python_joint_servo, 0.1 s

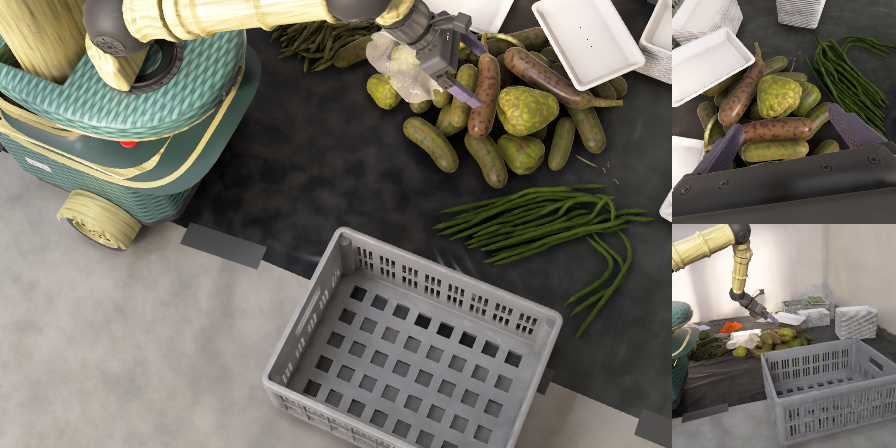R joints -11 66 37 116 41 -58 133, 536 297 187, 68 14 -72, 29 -95 9, 110. Torso joints 65. Camera 791 -620 1578, -23 36 -90, 90 43 -7
arm.servo_j([-0.195, 1.148, 0.638, 2.031, 0.712, -1.016, 2.329])
arm.gripper.move(0.110)
torso.move(0.065)

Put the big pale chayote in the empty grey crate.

arm.servo_j([-0.233, 1.202, 0.629, 1.929, 0.726, -0.991, 2.294])
